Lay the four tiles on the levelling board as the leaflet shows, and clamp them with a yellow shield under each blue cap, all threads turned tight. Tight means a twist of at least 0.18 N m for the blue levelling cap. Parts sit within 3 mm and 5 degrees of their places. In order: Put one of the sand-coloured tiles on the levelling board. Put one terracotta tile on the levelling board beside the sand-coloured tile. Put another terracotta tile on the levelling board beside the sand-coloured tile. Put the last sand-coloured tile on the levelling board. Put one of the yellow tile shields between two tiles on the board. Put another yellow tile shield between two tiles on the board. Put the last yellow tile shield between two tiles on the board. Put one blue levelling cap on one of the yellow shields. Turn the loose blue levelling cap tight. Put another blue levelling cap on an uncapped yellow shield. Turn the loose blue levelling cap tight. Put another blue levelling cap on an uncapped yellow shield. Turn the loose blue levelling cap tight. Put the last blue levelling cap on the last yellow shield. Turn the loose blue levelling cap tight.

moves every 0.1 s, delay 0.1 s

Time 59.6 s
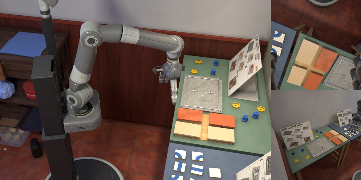C539 R547774592500600500484500599152t500408676i530590678m500590678r470590678e450687583

hold
R500498500
R500492500e500492500
R500483500e500483500
R500477500e500479500
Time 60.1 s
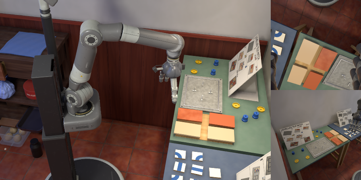C539 R547772592500600500484500599152t500408676i530590678m500590678r470590678e450686583

R500475500e499479500
R500477500e499479500
R500479500e500479500
R500480500e500479500
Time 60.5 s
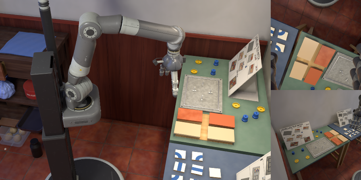C539 R547761592500600500484500599152t500408676i530590678m500590678r470590678e450677583

R500479500e500479500
R500481500e500480500
R500486500e501481499
R500494500e501488499
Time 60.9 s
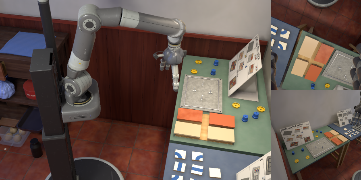C539 R547752592500600500484500599152t500408676i530590678m500590678r470590678e450667583

hold
hold
hold
hold
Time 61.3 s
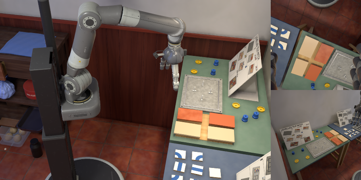C539 R547752592500600500484500599152t500408676i530590678m500590678r470590678e450664583

hold
B500500505
B500500515
B500500527
B500500538
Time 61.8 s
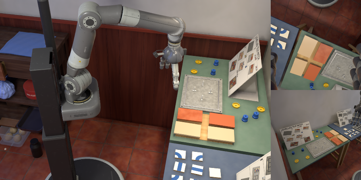C539 R547752595500600500482500598152t500408676i530590678m500590678r470590678e450664584

B500500548
R500499501 B500500557
B500500564
R499500501 B500500569
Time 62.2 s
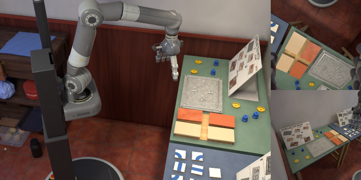C539 R544751614500600500469500595152t500408676i530590678m500590678r470590678e450664589

B500500573
B500500576
B500500576
B500500574
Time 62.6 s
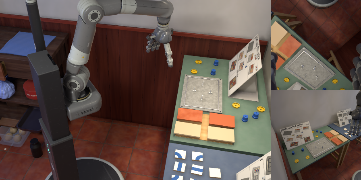C539 R535751644500600500448500586152t500408676i530590678m500590678r470590678e449664598

B500500571
B500500567
B500500560
B500500551
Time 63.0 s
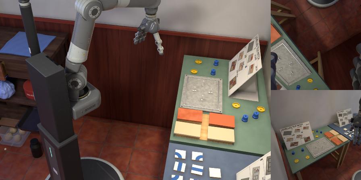C539 R519751670500600500431500572152t500408676i530590678m500590678r470590678e446664606

B500500542
B500500532
R501500499 B500500521
B500500509
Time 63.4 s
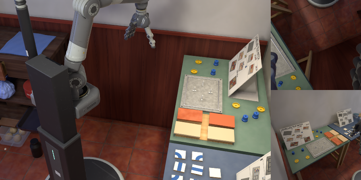C539 R507751684500600500422500562152t500408676i530590678m500590678r470590678e443664611

B504500499
B512500491
B522500483
B531499476
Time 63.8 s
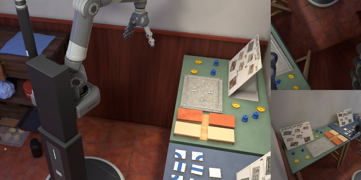C539 R508751685500600500421500562152t500408676i530590678m500590678r470590678e444664613

R502501500 B540499470
R502500499 B547499466
B554498461
B559498456
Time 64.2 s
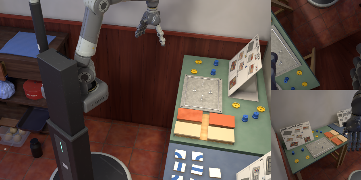C539 R527751690500600500427500568152t500408676i530590678m500590678r470590678e457664623

B563497455
B566497452
B567497452
B567497452
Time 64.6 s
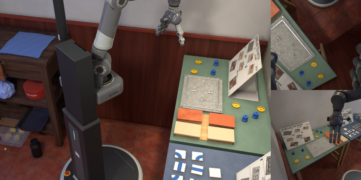C539 R559751693500600500437500578152t500408676i530590678m500590678r470590678e480664637

B565497454
B561497457
B555498460
B549498465
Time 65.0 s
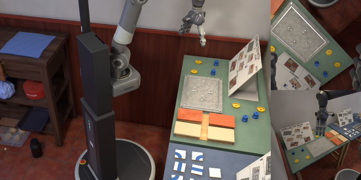C539 R592752692500600500449500586152t500408676i530590678m500590678r470590678e505664648

B543498469
B535499475
B525499483
R498499500 B516499489
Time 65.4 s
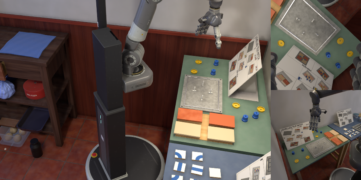C539 R615752688500600500458500591152t500408676i530590678m500590678r470590678e523664653

hold
hold
R498499500
hold
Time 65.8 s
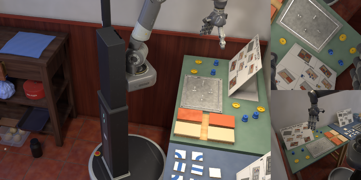C539 R619751688500600500460500592152t500408676i530590678m500590678r470590678e528664654

hold
hold
hold
hold
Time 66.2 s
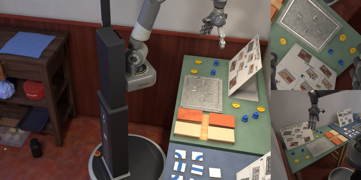C539 R619751687500600500460500592152t500408676i530590678m500590678r470590678e527664654

hold
R500504493500504500500
R500509485500508500500
R501514477500512500500
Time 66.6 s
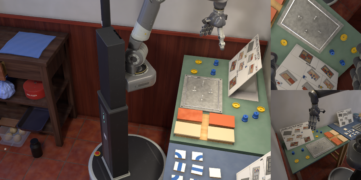C539 R618753685500600500464500593152t500408676i530590678m500590678r470590678e527664654

R501519471500516500500
R501524464500520500500
R501528457500524500500
R501530453500526499500
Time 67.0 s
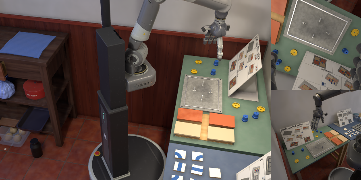C539 R619762671500600500490500600152t500408676i530590678m500590678r470590678e527664652

R501531451500527499500
R501531452500527500500
R502531452500526500500
R502531451499526499500
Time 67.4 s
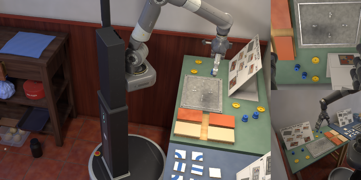C539 R620776650500600500532500595152t500408676i530590678m500590678r470590678e530665648

R501530451499527499500
R500531452500527499500
R501531452500526499500
R502531452500526500500
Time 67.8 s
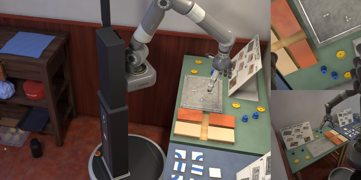C539 R620790628500600500568500573152t500408676i530590678m500590678r470590678e536668642

R502531451499526500500
R501531452499527499500
R502530452500527499500
R501531452500526499500e519518476
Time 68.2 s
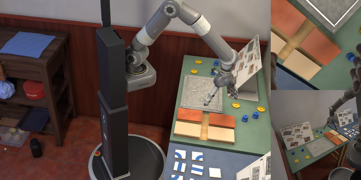C539 R621804606500600500592500539152t500408676i530590678m500590678r470590678e546674633

R502531452499526499500e519520476
R502530453499526499500
R501529457500524499500
R501527465500519499500
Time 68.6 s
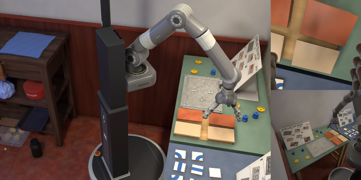C539 R622818585500600500600500499152t500408676i530590678m500590678r470590678e555683623

R501523473499514499500
R501519486499508499500
R501515496
R501508500
